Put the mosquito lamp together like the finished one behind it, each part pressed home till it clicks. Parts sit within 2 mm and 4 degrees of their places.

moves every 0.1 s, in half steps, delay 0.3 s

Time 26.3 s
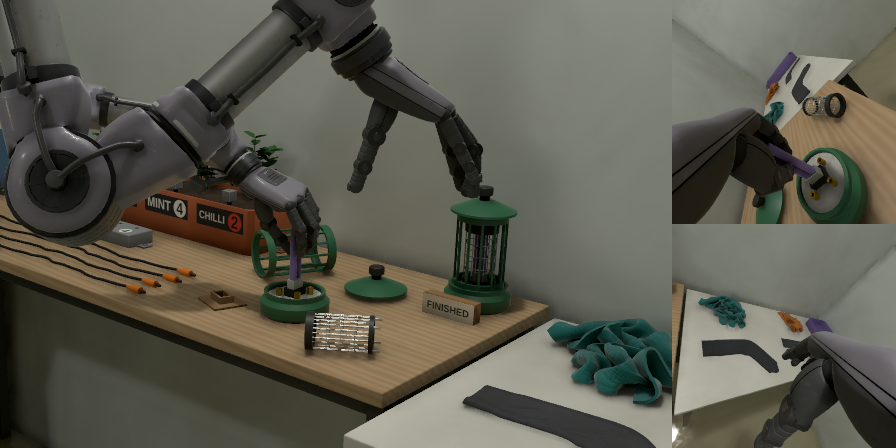C515 R521561507500600500599500512096t515488623i526605624m505606625r484606622l460602603e441556463 L485618638532594507420523556011t515462622i522435625m505435625r488440622l469439609e376553636

L504452464508522494500t500513501i501489500m500489500r499488500l498489500
L513480442512530492500t500513500i501489500m500489500r499489500l497488500
L519502435512534492500t500512500i501489500m500489500r499489500l498490500
L517510440512534492500t500511500i501489500m500490500r499490500l498492499
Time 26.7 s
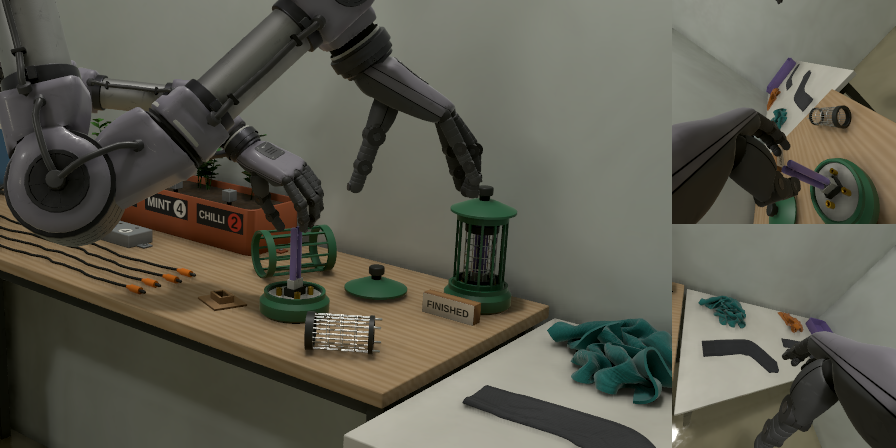C515 R521561507500600500599500512096t515488623i526605624m505606625r484606622l460602603e441556463 L484606636534594507424522561044t515481624i523422626m505422625r487424622l466424609e373549641

L515512445513534491500i501494500m500494500
L513514446513536491500t500504500i500498500m500498500l499496499
L514514448512536492500i500501500l500499500
L516514452513534494500r500499500l500499500
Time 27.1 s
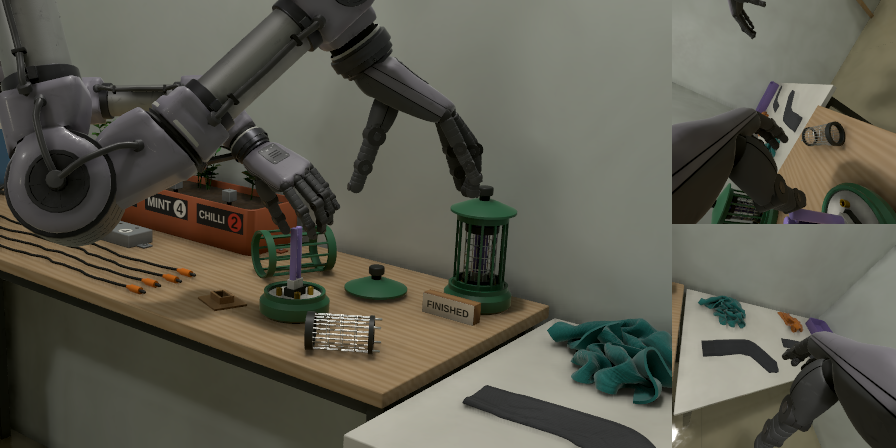C515 R521561507500600500599500512096t515488623i526605624m505606625r484606622l460602603e441556463 L488606622542591507443520580072t515495625i525408626m505408626r485410622l463412609e376555631

L517516449514534493500
L517516449513534491500l500499500
L517524453512534492500
L520534459512534492500
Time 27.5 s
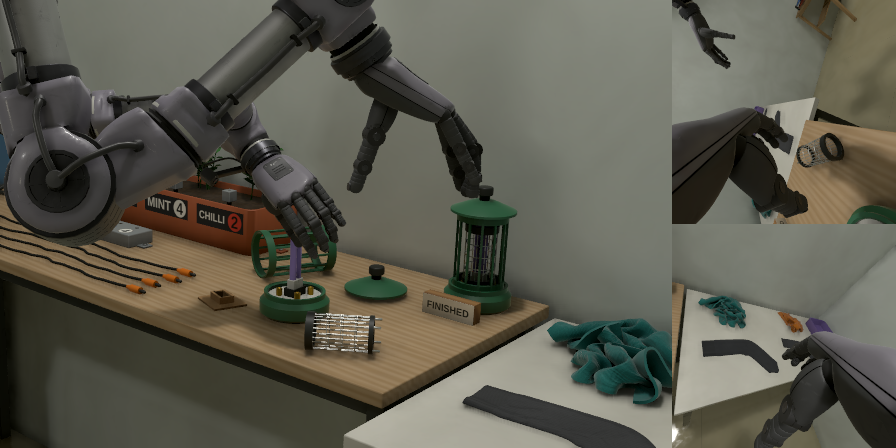C515 R521561507500600500599500512096t515488623i526605624m505606625r484606622l460602603e441556463 L492609611549587504468514594075t515498624i525408626m505408626r485408622l463409609e383560620

L520542468513530494500
L518546478511526495500
L514542488507520496500
L511536495505514497500
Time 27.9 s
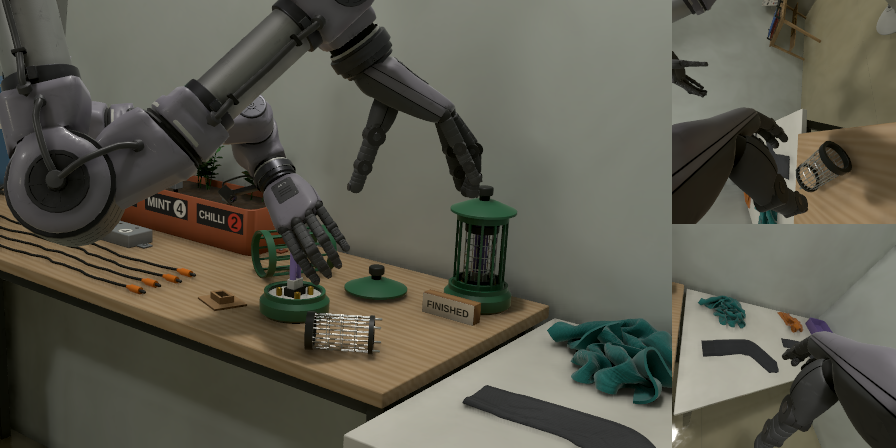C515 R521561507500600500599500512096t515488623i526605624m505606625r484606622l460602603e441556463 L496616601555584499494505600075t515498624i525408626m505408626r485408622l463410609e392564609

L508520498504508498500
hold
hold
hold
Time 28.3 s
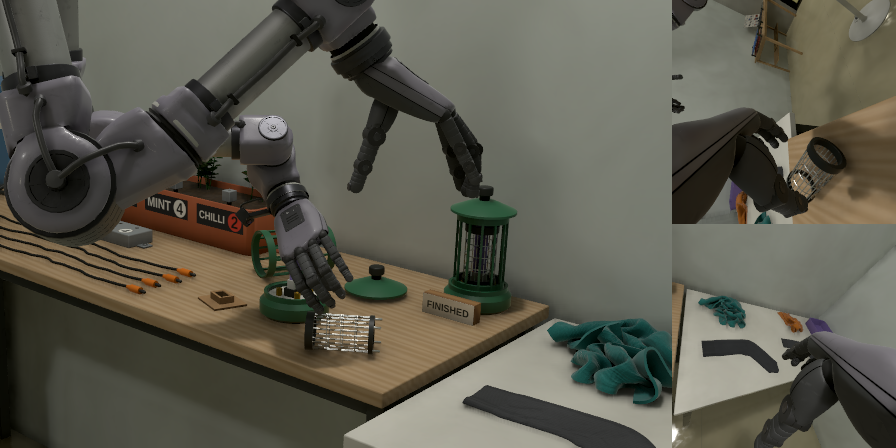C515 R521561507500600500599500512096t515488623i526605624m505606625r484606622l460602603e441556463 L499624598557582496508500600075t515498624i525408626m505408626r485408622l463410609e400565606

L497518499
L497536499
L499546498
L500550500
L498540501
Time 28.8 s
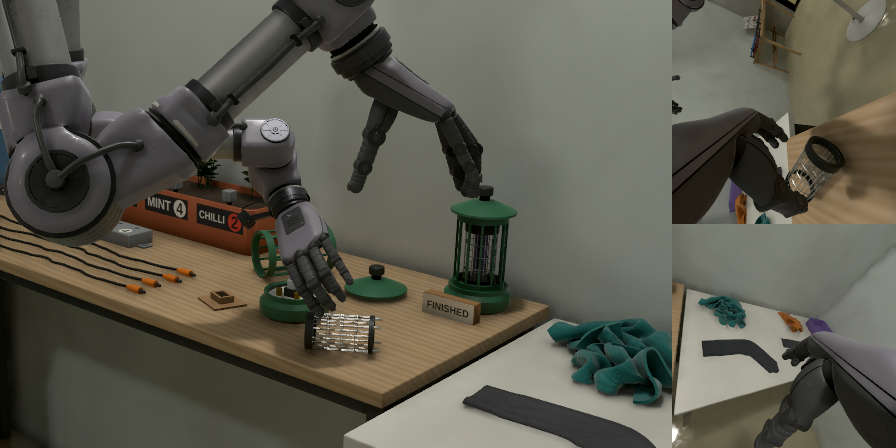C515 R521561507500600500599500512096t515488623i526605624m505606625r484606622l460602603e441556463 L499626598557582496508500600075t515498624i525408626m505408626r485408622l463410609e401565606

L498528501t500499500i500501500m500501500r500501500l500502501
L500518500t500496500i500504500m500505500r500505500l501504501
L500512500
Lt500496500i500504500m500505500
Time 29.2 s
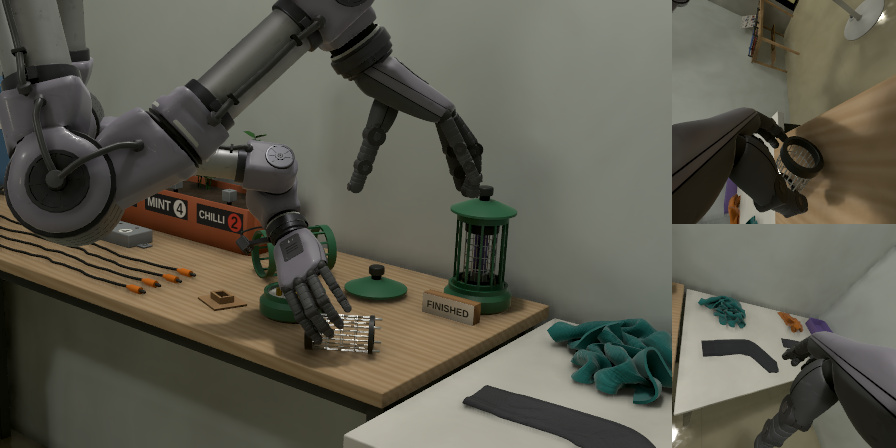C515 R521561507500600500599500512096t515488623i526605624m505606625r484606622l460602603e441556463 L499636598557582495508500600075t515498624i525408626m505408626r485408622l463410609e404565606

Lt500490500i500505500
L500500500t500499500i500501500r500501500
Lt500494500i500503500m500502500
Lt500500499i500501500r500501500l500501500
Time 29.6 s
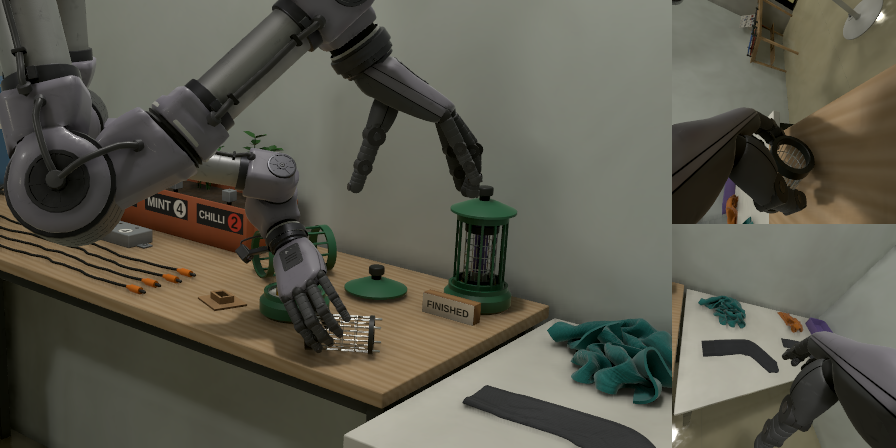C515 R521561507500600500599500512096t515488623i526605624m505606625r484606622l460602603e441556463 L499639598557582495509500600067t515494624i524412626m505412626r486413622l464414610e405565606

Lt500496500i500504500m500505500r500505500l501504500
Lt500496500i500505500m500505500
Lm500505500r500505500l501503500
Lt500496500i500505500m500505500r500505500l501503500
Lt500501500i500505500m500501500r500505500l501503500
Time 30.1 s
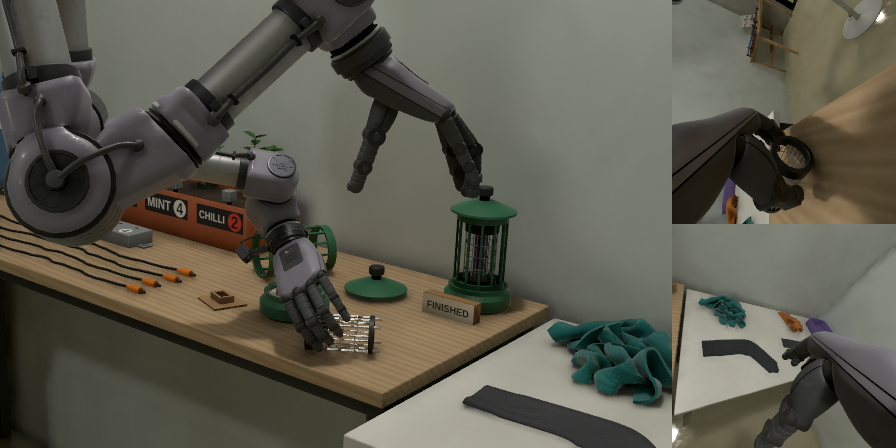C515 R521561507500600500599500512096t515488623i526605624m505606625r484606622l460602603e441556463 L499639598557582496508500600057t515488624i524416626m505416626r486415622l464416610e405565606

Li500505500r500505500l501503500
Lt500494499i500502499m500502499r500505500l501505500
Lt501481498i500506499m500505499l501505500
Lt502471494i499511498m500508498
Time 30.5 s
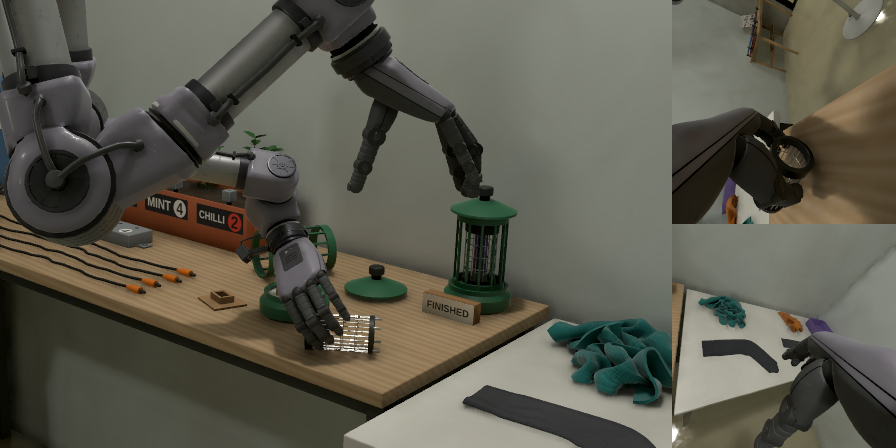C515 R521561507500600500599500512096t515488623i526605624m505606625r484606622l460602603e441556463 L499639598557582496508500600051t515487624i523422626m505420626r486421622l465420610e405565606

L500498500t502471494i499514498m500509498r500504499
L500486500t502471493i499516497m500511498r500505499l500502500
L498470501497498504500
L499452507494494514500
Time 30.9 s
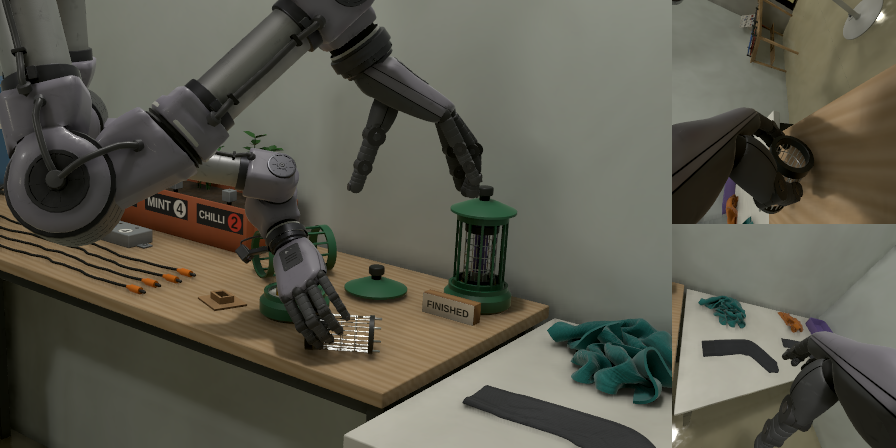C515 R521561507500600500599500512096t515488623i526605624m505606625r484606622l460602603e441556463 L499639598557582496508500600048t515484624i523422625m505420625r487424622l466425610e405565606

L500436513489488523500
L502430517487484527500
L498436519486484530500
L499442521486484530500
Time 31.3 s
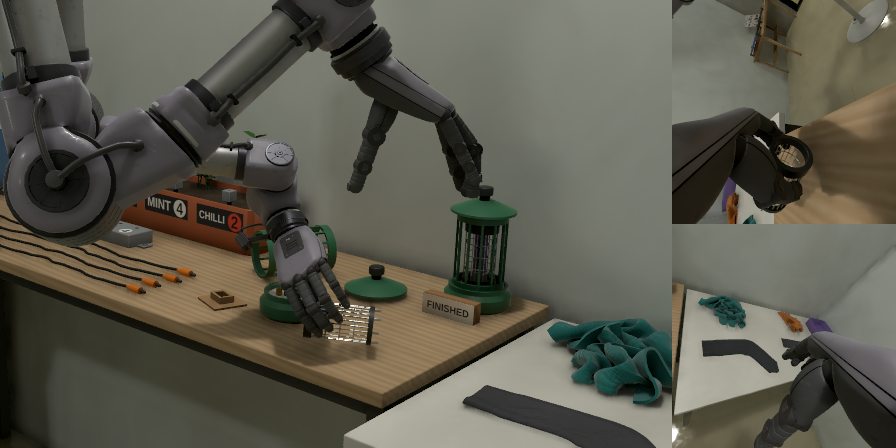C515 R521561507500600500599500512096t515488623i526605624m505606625r484606622l460602603e441556463 L498633598553585495506502600047t515484624i523423625m505421626r487424622l467427610e404565607

L499448521486484530500
L499448521484482530500
L499450521484482530500
L498454519486484530500
